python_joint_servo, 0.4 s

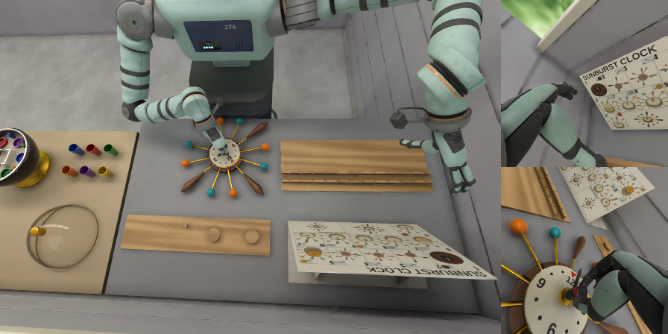R joints 36 27 -52 133 51 -112 79, 361 -15 811, 1 1 -100, 85 53 1, 0, tips 14 34 90, 16 42 91, 6 38 53. L joints 138 98 -120 96 -124 86 -144, 530 478 1101, 0 0 -100, -80 -61 0, 81, tips 13 28 92, 18 -107 92, 4 -108 93. Torso joints 199. Base. Camera 731 146 1619, -35 -7 -93, -4 100 -6
right.servo_j([0.637, 0.476, -0.902, 2.317, 0.897, -1.956, 1.383])
right.gripper.move(0.000)
right.move_thumb(0.014, 0.034, 0.090)
right.move_index(0.016, 0.042, 0.091)
right.move_middle(0.006, 0.038, 0.053)
left.servo_j([2.409, 1.708, -2.087, 1.684, -2.161, 1.496, -2.513])
left.gripper.move(0.081)
left.move_thumb(0.013, 0.028, 0.092)
left.move_index(0.018, -0.107, 0.092)
left.move_middle(0.004, -0.108, 0.093)
torso.move(0.199)
base.move(0.000, 0.000, 0.000)

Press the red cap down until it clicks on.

right.servo_j([0.636, 0.473, -0.900, 2.321, 0.917, -1.983, 1.393])
right.move_thumb(0.015, 0.040, 0.087)
right.move_index(0.017, 0.037, 0.088)
right.move_middle(0.006, 0.037, 0.053)
left.servo_j([2.410, 1.709, -2.087, 1.685, -2.162, 1.497, -2.513])
left.move_thumb(0.013, 0.029, 0.092)
